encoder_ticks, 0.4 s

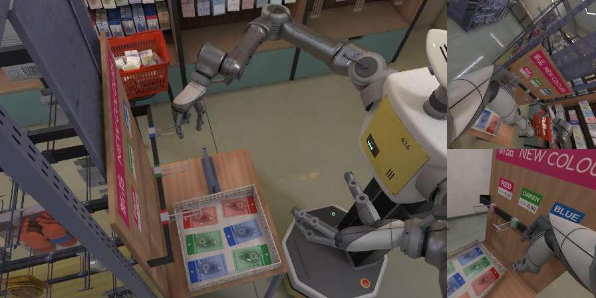R joints 56 75 -45 117 79 -47 39, 664 -234 418, 6 37 -93, 90 38 21, 32, tips 13 17 134, 16 85 136, 6 47 80, -11 44 71. L joints 48 67 14 126 -89 82 -57, 457 182 672, 22 -96 -19, -88 -28 38, 104, tips 9 10 133, 25 -112 135, 6 -113 135, -11 -113 131. Torso joints 832. Camera 712 420 1252, -13 -55 -82, -97 24 0
2685,2905,1539,3380,2947,1518,2494,32,13,17,134,16,85,136,6,47,80,-11,44,71,2597,2813,2208,3481,1039,2977,1404,104,9,10,133,25,-112,135,6,-113,135,-11,-113,131,832

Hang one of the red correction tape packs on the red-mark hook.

2641,2849,1470,3477,2762,1528,2474,33,13,17,134,16,85,136,6,47,80,-11,43,70,2594,2812,2208,3483,1037,2977,1403,104,9,10,133,25,-112,135,6,-113,135,-11,-113,131,833
